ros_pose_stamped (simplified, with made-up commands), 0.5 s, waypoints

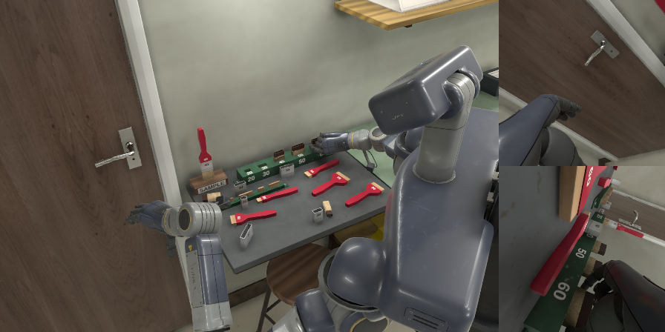R 488 -571 56, 78 -52 -35, 55 84 -1, 37, tips 14 11 124, 15 82 126, 6 45 63, -10 43 55, -22 42 50. L 578 180 230, 38 8 -92, -90 27 -35, 96, tips 15 12 123, 21 -106 124, 4 -106 125, -13 -107 122, -28 -104 102. Base. Camera -32 650 959, 45 -66 -60, -85 -52 -7
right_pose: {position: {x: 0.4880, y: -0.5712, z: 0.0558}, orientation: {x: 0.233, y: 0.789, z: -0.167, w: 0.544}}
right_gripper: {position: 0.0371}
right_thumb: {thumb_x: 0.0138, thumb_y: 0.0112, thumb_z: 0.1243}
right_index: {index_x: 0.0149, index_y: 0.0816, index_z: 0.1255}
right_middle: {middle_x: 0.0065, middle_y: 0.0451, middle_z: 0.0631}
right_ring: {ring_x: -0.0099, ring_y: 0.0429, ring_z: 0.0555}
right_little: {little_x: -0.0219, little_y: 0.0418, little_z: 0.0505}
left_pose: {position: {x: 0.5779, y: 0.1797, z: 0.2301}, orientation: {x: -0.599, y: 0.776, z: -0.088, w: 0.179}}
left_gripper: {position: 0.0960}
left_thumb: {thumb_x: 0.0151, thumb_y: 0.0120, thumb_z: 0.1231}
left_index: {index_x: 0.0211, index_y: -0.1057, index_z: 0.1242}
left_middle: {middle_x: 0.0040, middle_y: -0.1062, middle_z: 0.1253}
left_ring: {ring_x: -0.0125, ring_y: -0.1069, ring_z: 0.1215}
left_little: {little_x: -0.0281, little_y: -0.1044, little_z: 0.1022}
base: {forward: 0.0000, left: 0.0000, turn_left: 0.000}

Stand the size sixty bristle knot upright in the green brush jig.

right_pose: {position: {x: 0.4881, y: -0.5712, z: 0.0574}, orientation: {x: 0.229, y: 0.786, z: -0.169, w: 0.549}}
right_gripper: {position: 0.0464}
right_thumb: {thumb_x: 0.0138, thumb_y: 0.0044, thumb_z: 0.1244}
right_index: {index_x: 0.0149, index_y: 0.0884, index_z: 0.1256}
right_middle: {middle_x: 0.0065, middle_y: 0.0446, middle_z: 0.0650}
right_ring: {ring_x: -0.0100, ring_y: 0.0427, ring_z: 0.0556}
right_little: {little_x: -0.0215, little_y: 0.0417, little_z: 0.0505}
left_pose: {position: {x: 0.5778, y: 0.1798, z: 0.2301}, orientation: {x: -0.599, y: 0.776, z: -0.088, w: 0.178}}
base: {forward: 0.0005, left: 0.0001, turn_left: 0.000}
